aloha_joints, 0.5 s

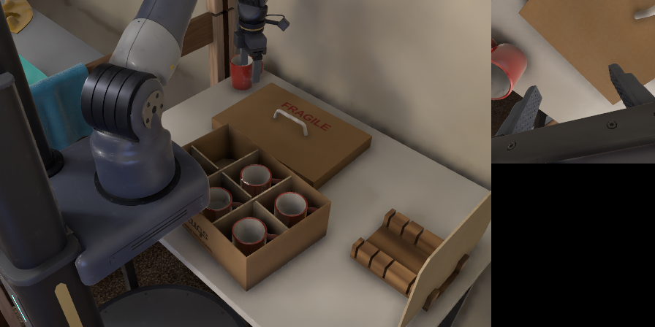R joints -22 64 63 2 55 46, 577 216 136, -4 1 -100, -43 -90 1, 86. Torso joints 584. Base. Camera -294 -653 914, 52 52 -68, 71 -70 0
[-0.384, 1.120, 1.091, 0.032, 0.962, 0.809, 0.78, 0.584, 0.000, 0.000, 0.000]

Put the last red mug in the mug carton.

[-0.492, 1.427, 0.475, 0.002, 1.249, 0.824, 0.78, 0.584, 0.000, 0.000, 0.000]
